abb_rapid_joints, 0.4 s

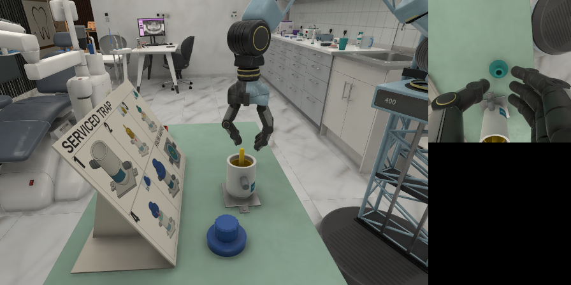R joints 45 40 40 109 -33 46 -130, 656 -149 916, -3 3 -100, -80 60 4, 36, tips 0 -30 176, 30 29 178, 0 29 178, -30 28 178. Torso joints 493. Camera 1037 428 1245, -38 -81 -45, -90 43 -1
MoveAbsJ [45.2,39.7,40.2,109.1,-32.9,46.0,-130.0], vmax, fine, tool0;
g_MoveTo 35.7;
Set_thumb [0.0,-30.4,176.0];
Set_index [30.3,28.7,177.7];
Set_middle [0.0,28.7,178.3];
Set_ring [-30.3,28.5,177.9];
Set_torso [493.1];

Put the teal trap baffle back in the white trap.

MoveAbsJ [44.8,40.6,39.0,109.9,-34.3,43.6,-129.1], vmax, fine, tool0;
g_MoveTo 36.2;
Set_thumb [0.0,-30.5,175.9];
Set_index [30.3,28.8,177.6];
Set_middle [0.0,28.3,177.6];
Set_ring [-30.3,28.1,177.8];
